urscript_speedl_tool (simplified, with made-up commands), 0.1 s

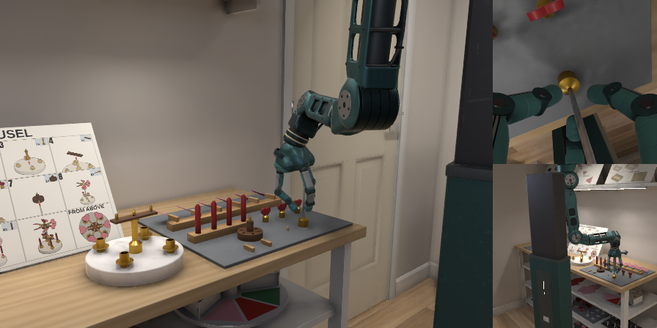R 143 297 1041, 22 97 -4, 96 -22 -16, 29, tips 0 -23 152, 20 11 153, -20 11 152. Base. Camera 1162, 0 18 98, 100 0 0

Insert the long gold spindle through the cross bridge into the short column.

speedl(in_tool([0.000, 0.000, 0.000, 0.00, 0.00, 0.00]), a=5)
rq_move(208)
set_thumb([0.000, 0.020, 0.000])
set_index([-0.025, -0.016, 0.000])
set_middle([0.020, -0.011, 0.000])
set_base([0.000, 0.000, 0.00])
